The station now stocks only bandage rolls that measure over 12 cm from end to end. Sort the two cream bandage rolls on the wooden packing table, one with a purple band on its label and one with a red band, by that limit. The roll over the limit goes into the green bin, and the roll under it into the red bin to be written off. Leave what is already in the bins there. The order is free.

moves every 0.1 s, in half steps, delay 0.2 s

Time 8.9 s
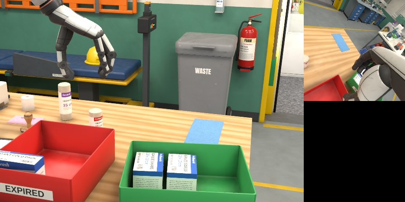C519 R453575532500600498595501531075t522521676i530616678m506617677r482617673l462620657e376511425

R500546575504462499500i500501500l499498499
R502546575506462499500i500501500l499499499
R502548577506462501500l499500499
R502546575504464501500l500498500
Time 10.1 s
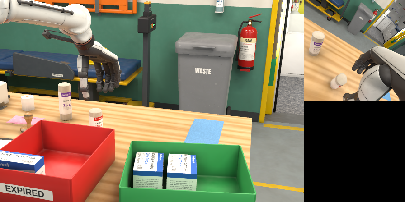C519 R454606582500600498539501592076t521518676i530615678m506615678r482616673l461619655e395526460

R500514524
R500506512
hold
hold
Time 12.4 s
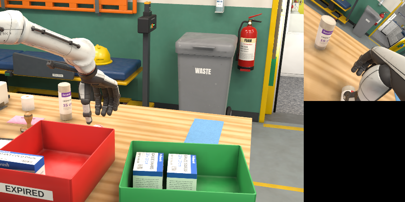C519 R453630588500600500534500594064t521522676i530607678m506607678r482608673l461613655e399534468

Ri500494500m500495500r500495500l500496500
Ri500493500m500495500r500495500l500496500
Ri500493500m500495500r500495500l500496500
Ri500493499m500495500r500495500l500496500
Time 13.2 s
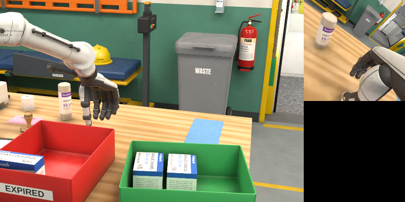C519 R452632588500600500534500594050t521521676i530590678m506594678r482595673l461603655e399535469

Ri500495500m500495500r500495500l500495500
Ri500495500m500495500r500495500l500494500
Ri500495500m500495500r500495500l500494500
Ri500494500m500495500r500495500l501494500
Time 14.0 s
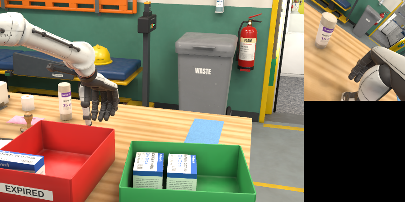C519 R452632588500600500534500594038t521521676i530578678m506581678r482582673l461588655e399535469

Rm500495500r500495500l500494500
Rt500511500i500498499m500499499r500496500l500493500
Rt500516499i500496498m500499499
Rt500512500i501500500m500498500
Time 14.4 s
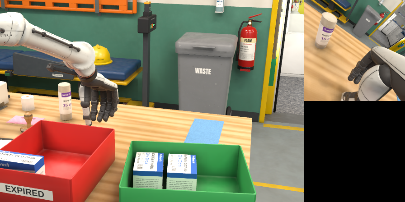C519 R452632588500600500534500594032t521521676i530573678m506575678r482576673l461580656e399535469

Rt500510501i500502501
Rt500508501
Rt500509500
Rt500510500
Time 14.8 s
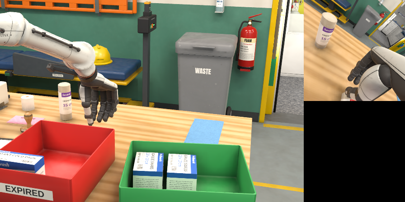C519 R452632588500600500534500594014t521537677i530573678m506573678r482574673l461577655e399535469

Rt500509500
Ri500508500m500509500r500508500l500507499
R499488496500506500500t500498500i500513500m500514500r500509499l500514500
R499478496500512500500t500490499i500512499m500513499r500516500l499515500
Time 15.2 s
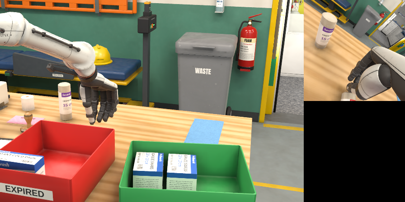C519 R452632588500600500534500594003t522549677i530574678m506573678r482575673l461577655e399535469

R499472494500520498500t500485500i500517500m500515500r500519500l500513500
R500476490500526498500t500483500i500520500m500516500r500514500l501514500
R500478486500530500500t500482500i500521501m500517501r500517500l500517500
R499480484500534500500t500482500i500519500m500518501r500519500l500520500
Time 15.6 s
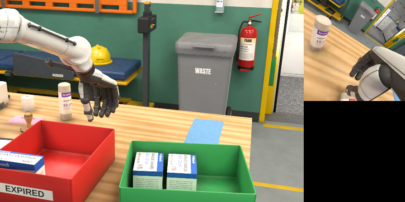C519 R452628587500600500545500589033t522538677i530593678m506592677r482595673l461595655e397533468

R499480484500536498500t500486500i500513500m500516500r500516500l500517500
R501482482498536498500r500509500
R503488479498534498500
R501488480498534498500
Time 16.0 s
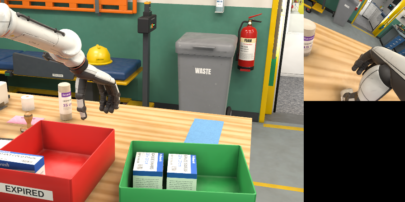C519 R453624584500600501566500575076t521518677i530615678m506615678r482616673l461619655e394530465

R500488478500536498500
R500490478500536498500
R500492478498536500500
R503494479498534500500
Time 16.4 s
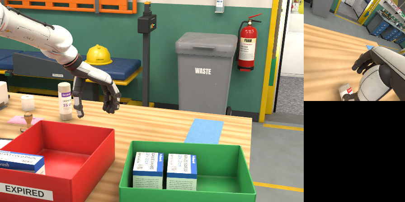C519 R453621580500600501584499554080t521516677i530617678m506617678r482617673l461621655e391528465

R503496479498534498500
R501496480498536498500
R499498482498536500500
R499500484498534500500
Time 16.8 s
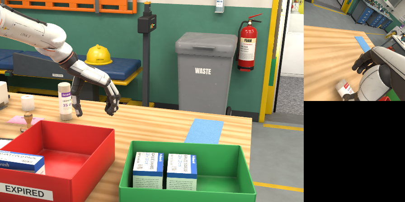C519 R454620576501600501595499530080t521516677i530617678m506617678r482617673l461621655e389529466

R500500486498532500500
R500500488498530500500
R500500490498524500500
R501500492498516500500
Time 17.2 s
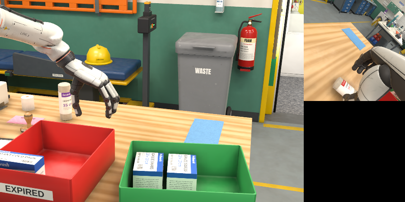C519 R454620573500600501600499505080t521516677i530617678m506617678r482617673l461621655e388531469

R499500496498508500500
hold
R500498498500500500500
hold
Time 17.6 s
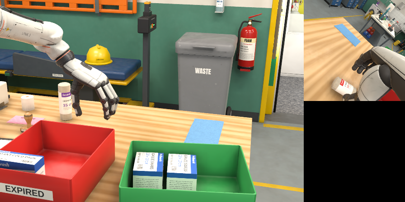C519 R454620572500600500600500494080t521516677i530617678m506617678r482617673l461621655e389534472

R500500498t500504500i500498500m500498500r500498500l500499500
R500510500t500505500i500499500m500499500r500496500l500496500
R501524504t500508500i500497500m500499500r500497500
R501540504t500501500m500497500
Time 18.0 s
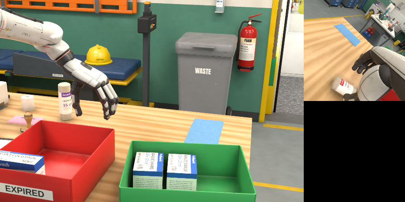C519 R454621572500600500600500494077t521518677i530616678m506616678r482616673l461620655e389534472

R501552504500502502500t500502500i500498500m500499500
R500556500t500497500m500498500
R500554498t500498500
R499542496
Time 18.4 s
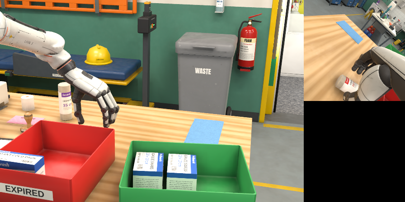C519 R454630573499600500600500493071t522522677i530613678m506614678r482614673l461617655e390537475

R499536496t500502500i500498500m500498500r500498500l500499500
R500524498t500505500i500495500m500495500r500495500l500497500
R500516498i500495500r500495500l500497500
R500508498t500504500i500495500m500495500r500495500l500497500
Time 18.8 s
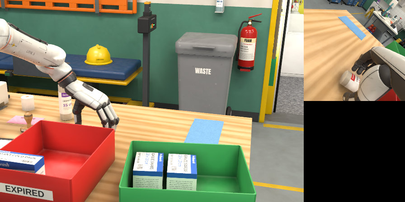C519 R454640573499600500600501493070t521521677i530612678m506613678r482613673l461616655e390539478

Rt500504500i500495500m500495500r500495500l500496500
Rt500504500i500495500m500495500r500495500
Rt500504500i500495500m500495500r500495500l500496500
Rt500504500i500495500m500495500r500495500l500496500
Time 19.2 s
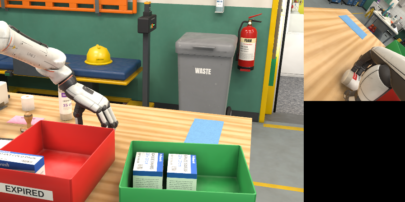C519 R454641573499600500600500493057t522527677i529605678m506606678r482606673l461611655e391540478

Rt500504500i500495500m500495500r500495500l500496500
Rt500504500i500495500m500495500r500495500l500496500
Rt499505500i500495500m500495500r500495500l500496500
Rt499500500i500499500m500499500r500495500l500496500
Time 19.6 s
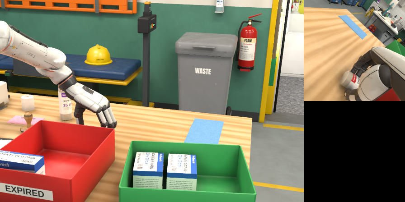C519 R454641573500600500600500493047t522531677i529599678m506599678r483600673l461606655e391540478

Rt500504499i500498500r500496500l500492500
Rt501509498i500497499m500500499r500499500
Rt501512497i500495498m500498499r500499499
Rt500510498r500498499
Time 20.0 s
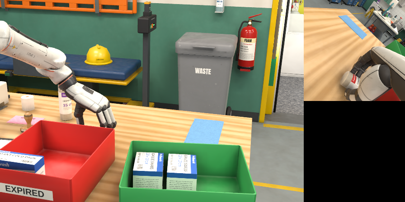C519 R454641573500600500600500493044t522532677i529597678m506598678r482595673l461599655e391540478

Rt500509499i500493499m500497500l500498500
Rr500499500
R500486498i500494499r500499500
R500470498
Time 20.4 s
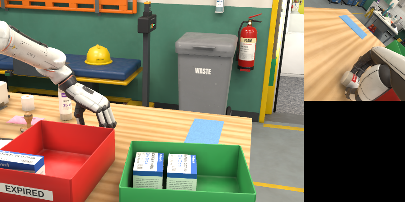C519 R454641573500600500600500493040t522535676i530596678m506597678r482595673l461596655e391540478

R499450496t500510498i500493499m500497499r500498500l500498500
R499434494
R498416490
R495408485
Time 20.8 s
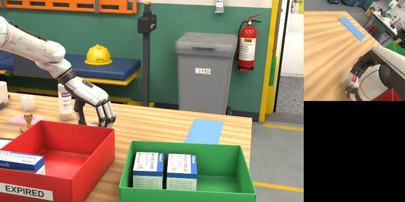C519 R454634573500600500600500493038t522536676i530595678m506596678r482594673l460594655e390538477

R492406473
R489412459
R484430440i500494498m500497499r500498499l501499500
R479450422
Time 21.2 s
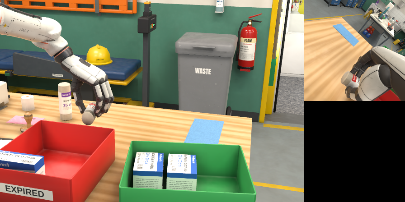C519 R453615568500600500600500493036t522537676i530594678m506595677r482594673l460593655e388532470

R475476411
R474494405
R475502407498500498500
R476502413
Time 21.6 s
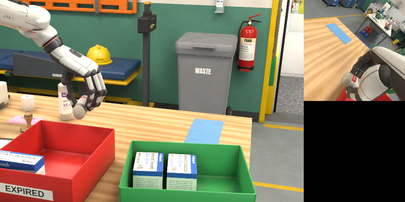C519 R448606552500600501600500494035t522537676i530593677m506594677r482593672l461592655e383521455

R480502428
R484502442
R489502457
R493500471
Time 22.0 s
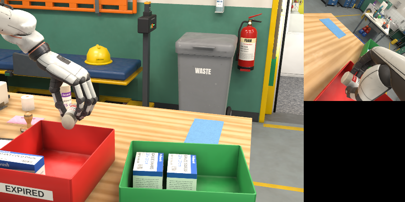C519 R443607535501600501600499494035t522538676i530593677m506594677r482593672l461592655e378514439

R495500485
hold
hold
hold
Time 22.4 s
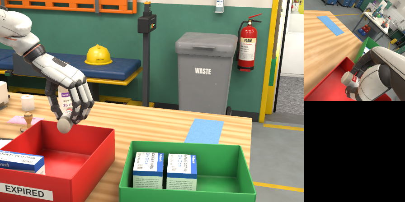C519 R441607530501600500600499493034t522538676i530593677m506594677r482593672l461592655e376512433

R502520498
R500546498500500502500
R500574498
R500584498
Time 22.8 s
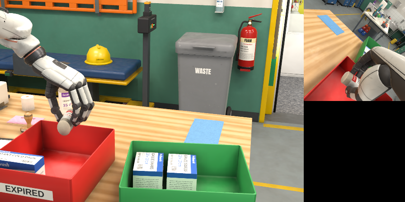C519 R441610530500600500600500493034t522538676i530593677m506594677r482593672l461592655e376512434

R499592496
R499586496
R500570498
R498554498
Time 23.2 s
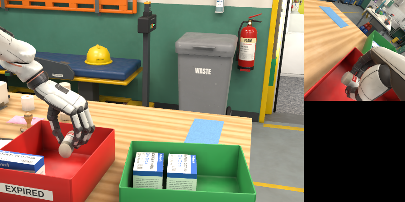C519 R441629530500600500600500493034t522538676i530593677m506594677r482593672l461592655e379514441

R498534498
R500520498
R502506498
hold
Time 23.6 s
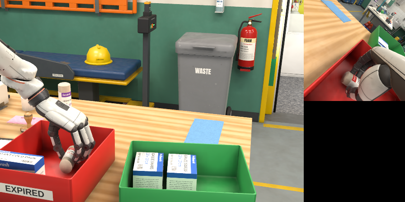C519 R441640530500600500600500493034t522538676i530593677m506594677r482593672l461592655e381517446

R500498498
hold
Rt501506499i500496500m500499500
R500500498t500502500i500499500
R500502498t500499500i500501500m500501500r500501500
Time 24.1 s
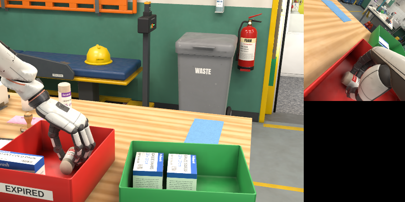C519 R441641530500600500600500493034t522538676i530593677m506594677r482593672l461592655e381517447

Rt500499500r500502500l500502500
Rt500498500i500502500m500502500r500503500l500503500
Rt500498500i500502500m500503500r500503500l500504500
Rt500495500i500506500m500506500r500507500l500507500
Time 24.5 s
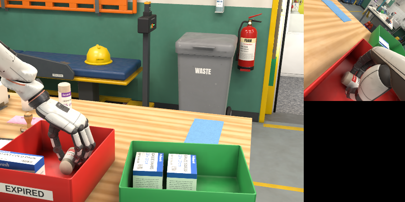C519 R441641530500600500600500493038t522536676i530595678m506595677r482594672l461593655e381517447

Rt500492500i500508500m500508500r500510500l500513500
Rt500494500i500507500m500507501l500512500
hold
hold
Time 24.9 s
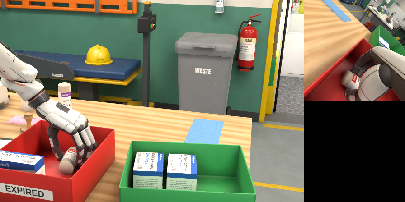C519 R441641530500600500600500493052t522529676i530602678m506602677r482604672l461605656e381517447

Ri500501500
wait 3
R500482498t500497500i500503500m500503500r500503500l500503500
R502462498t500492500i500509500m500509500r500509500l500509500
R502438498t500491500i500509500m500510500r500510500l500509500
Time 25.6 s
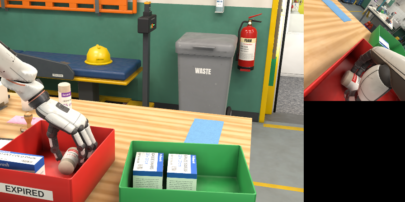C519 R441641530500600500600500493056t522527676i530605678m506605678r482606672l461609655e381517447

R500424498500496500500
R498410502502484500500
R496406511502470500500
R494406523502464498500
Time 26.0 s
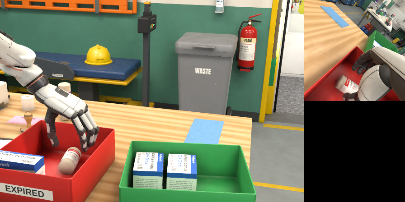C519 R441627530500600500600500496075t521519676i530614678m506615678r482616672l461618656e379514441

R490412540502462498500
R484436561500464498500
R478458579502464498500
R476480589502462500500
